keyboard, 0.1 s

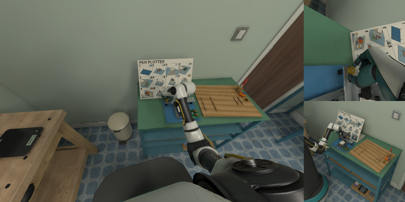R 115 580 505, 11 97 23, -87 -2 49, 11, tips 14 29 124, 15 65 126, 7 43 74, -10 40 66, -21 39 60. Base. Head -15 48. Camera 655, 0 76 65, 100 -1 0

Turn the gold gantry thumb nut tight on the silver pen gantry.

> x11 thumb 1 11 -5 index 2 -12 -6 middle 0 0 -2 ring 0 0 -2 little 0 0 -2
